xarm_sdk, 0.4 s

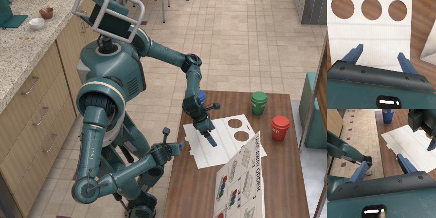R 282 -105 91, 7 84 -54, 99 2 16, 85. L 453 0 65, 45 7 -89, 15 -99 0, 99. Base. Camera 521 -1232 1250, -17 75 -64, 98 18 -6
right.set_servo_cartesian([281.8, -105.0, 90.5, 163.2, -55.9, 105.4])
right.set_gripper_position(657)
left.set_servo_cartesian([453.2, 0.0, 64.7, 179.7, -26.9, 8.9])
left.set_gripper_position(765)
base.move(0.0, 0.0, 0.0)

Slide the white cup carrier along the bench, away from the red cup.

right.set_servo_cartesian([291.3, -110.6, 44.1, 160.0, -55.2, 108.6])
left.set_servo_cartesian([460.2, -3.0, 19.0, 179.4, -25.9, 13.6])
base.move(-0.1, 0.1, 0.0)
